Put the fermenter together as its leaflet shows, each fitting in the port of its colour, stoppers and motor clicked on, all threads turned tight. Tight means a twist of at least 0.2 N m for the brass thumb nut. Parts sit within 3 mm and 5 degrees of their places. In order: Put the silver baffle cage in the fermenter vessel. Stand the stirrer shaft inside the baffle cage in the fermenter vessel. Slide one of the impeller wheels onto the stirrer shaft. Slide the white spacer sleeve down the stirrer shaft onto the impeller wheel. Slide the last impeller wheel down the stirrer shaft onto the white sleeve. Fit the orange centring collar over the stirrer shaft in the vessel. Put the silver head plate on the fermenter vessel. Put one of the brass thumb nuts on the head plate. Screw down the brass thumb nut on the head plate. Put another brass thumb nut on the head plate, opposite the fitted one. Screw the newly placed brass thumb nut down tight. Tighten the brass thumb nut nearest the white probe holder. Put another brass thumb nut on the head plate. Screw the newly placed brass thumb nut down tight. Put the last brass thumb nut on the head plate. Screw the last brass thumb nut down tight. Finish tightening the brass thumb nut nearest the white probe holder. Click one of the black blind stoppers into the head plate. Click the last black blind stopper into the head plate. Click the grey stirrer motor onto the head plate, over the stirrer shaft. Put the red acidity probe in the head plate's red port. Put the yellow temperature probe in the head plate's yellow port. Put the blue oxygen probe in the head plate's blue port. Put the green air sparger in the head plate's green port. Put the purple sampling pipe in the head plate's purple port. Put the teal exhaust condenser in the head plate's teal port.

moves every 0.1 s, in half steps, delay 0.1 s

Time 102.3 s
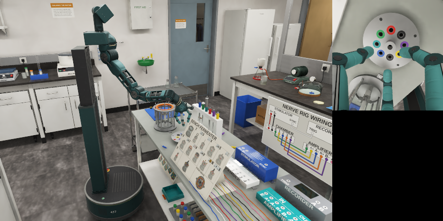C522 R531684634516599498411514456052t500462653i528516652m472516653e447631659

R501508502499500498500t500504500
Rt500502501
hold
Rt500501500
R500510500e500510500
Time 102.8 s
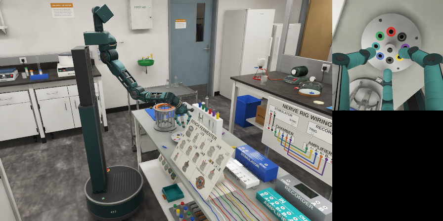C522 R531685634517598498411514456047t500468653i527516652m473516652e447632659

R500526500e500528500
R500540500e500542500
R500542500e500544500
R500532500e500534500
R500516500
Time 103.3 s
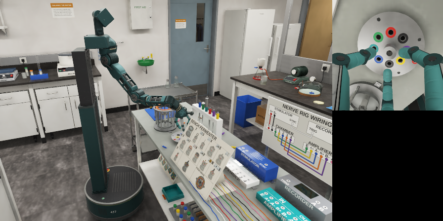C522 R531694634517598498411514456047t500468652i528516652m473516653e447641659

hold
hold
hold
hold
R498512501
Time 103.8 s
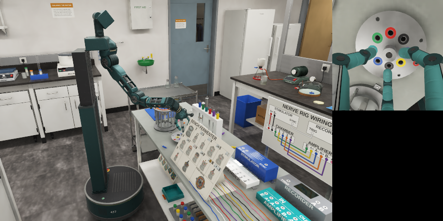C522 R531695634517598498411515456047t500468652i528516652m473516653e447641659

R498524501
R498530501
R500530500
R500530500
R500526500
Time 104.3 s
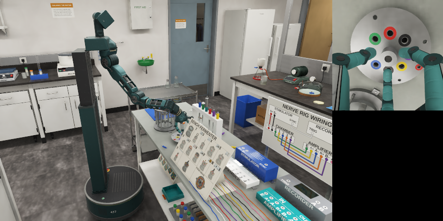C522 R531702634517599498411514456047t500468652i528516652m473516653e447641659

R499518498
R498512501
R500506500
hold
hold
